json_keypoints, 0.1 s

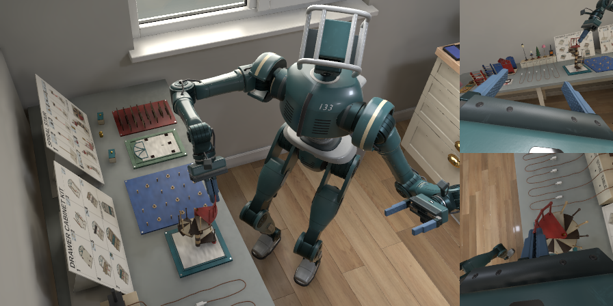R 560 -72 254, 29 50 -82, 86 -50 0, 3. L 319 435 287, 86 -51 -7, -49 -77 -41, 110. Base. Camera 1294 454 1411, -58 -38 -73, -58 82 4
{"right": {"points": [525.3, -131.3, 351.8, 550.2, -65.9, 253.7, 570.1, -77.5, 253.7]}, "left": {"points": [216.5, 496.3, 295.4, 287.3, 385.1, 260.1, 351.2, 484.6, 313.9]}, "base": [0.0, 0.0, 0.000]}

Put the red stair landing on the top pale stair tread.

{"right": {"points": [525.4, -129.8, 352.4, 549.4, -64.7, 253.7, 570.8, -77.1, 253.9]}, "left": {"points": [216.5, 496.4, 295.3, 287.3, 385.1, 260.1, 351.2, 484.8, 313.8]}}
